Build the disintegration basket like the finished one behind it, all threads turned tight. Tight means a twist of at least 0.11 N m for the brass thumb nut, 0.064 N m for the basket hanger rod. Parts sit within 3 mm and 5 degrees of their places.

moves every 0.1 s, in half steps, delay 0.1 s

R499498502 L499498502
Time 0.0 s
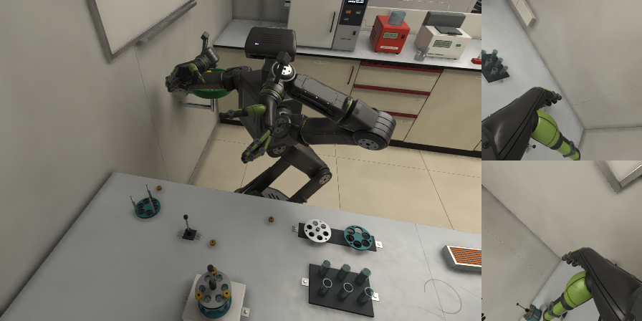C544 R457617465518513402402495481096t515488623i521606624m504606625r487607622l472604602e431663555 L502603371412518455452460578096t515512623i521394624m504394625r487393622l472396602e597613392

R499494502 L499494502
R499484502e500486500 L499484502e500484500
R500470503e502472501 L500470503e500470500
R500458503e500458500 L500456503e500458500
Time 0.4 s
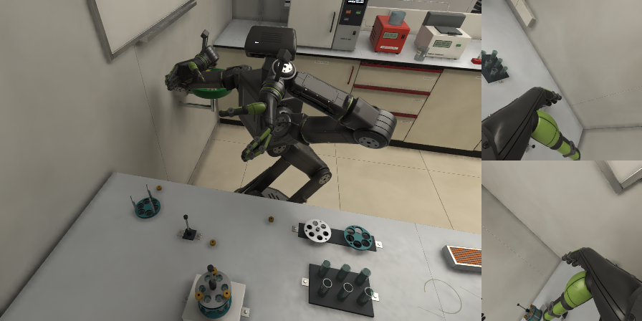C544 R457613465518513402402494481096t515488623i521606624m504606625r487607622l472604602e430659555 L502599371412518455452460578096t515512623i521394624m504394625r487393622l472396602e597610393

R497450503e498450499 L497448503e499452502
R499446502e498448499 L497444503e499450504
R499454502e498454499 L499452502e499456502
R499458502e500460500 L500458503e500460500
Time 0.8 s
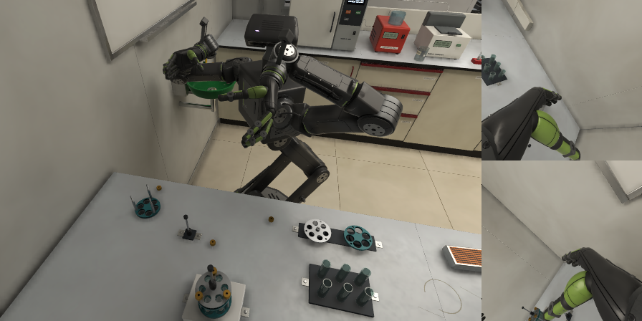C544 R457602465518513402402495481096t515488623i521606624m504606625r487607622l472604602e430649554 L502588371412518455452460578096t515512623i521394624m504394625r487393622l472396602e597599393

R500458503e500460500 L500458503e500460500
R500458503e500462500 L500458503e500460500
R500460503e500462500 L499460502e501460498
R500458503e500460500 L499458502e501460498
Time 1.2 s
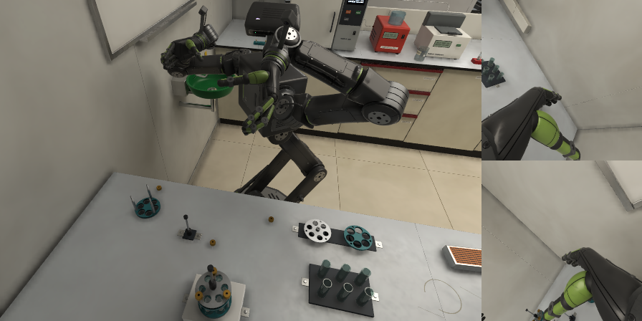C544 R457593465518513402402495481096t515488623i521606624m504606625r487607622l472604602e430640554 L502579371412518455452460578096t515512623i521394624m504394625r487393622l472396602e597590393

R500458503e502460501 L500458503e500460500
R499466502e502468504 L500466503e500464497
R500482503e502480504 L500480503e500476494
R500494503
